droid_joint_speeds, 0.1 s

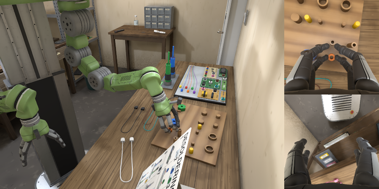R joints -15 -57 59 111 119 149 49, 272 -146 841, 0 0 -100, 9 100 0, 126, tips 18 -74 147, 18 74 147, -18 74 147, -18 -74 147. L joints 11 -16 58 69 141 105 -109, 563 319 853, 39 18 -90, 43 -90 0, 11, tips 18 14 147, 18 -14 147, -18 -15 148, -18 16 148. Torso joints 679. Base. Camera 959 -232 1427, -63 58 -51, 69 72 -3

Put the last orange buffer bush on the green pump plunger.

[0.00, 0.00, -0.01, 0.01, 0.00, 0.00, 0.00, 0.00, 0.000, 0.000, 0.000, 0.000, 0.000, 0.000, 0.000, 0.000, 0.000, 0.000, 0.000, 0.000, 0.02, -0.03, 0.06, 0.02, -0.03, 0.07, -0.06, 0.91, 0.000, 0.000, 0.000, 0.000, 0.000, 0.000, 0.000, 0.012, -0.010, 0.000, 0.000, 0.000, 0.001, 0.000, 0.000, 0.00]
